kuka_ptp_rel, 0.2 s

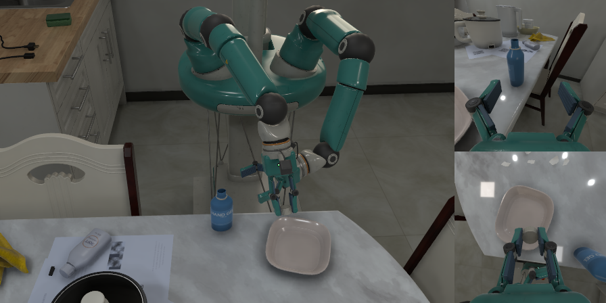R joints -16 71 48 -26 42 -156, 731 3 116, 43 14 -89, 10 -99 -10, 26. L joints 2 74 85 98 58 16, 607 -68 74, 34 -93 -14, -94 -34 1, 96. Torso joints 537. Camera 1466 -174 849, -79 4 -61, 6 100 0

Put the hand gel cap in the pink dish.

R: PTP_REL {A1 -0.19, A2 5.00, A3 -3.54, A4 -1.11, A5 -3.17, A6 0.38}
R: GRIP(0.0)
L: PTP_REL {A1 0.58, A2 -4.31, A3 15.16, A4 10.50, A5 2.49, A6 -14.00}
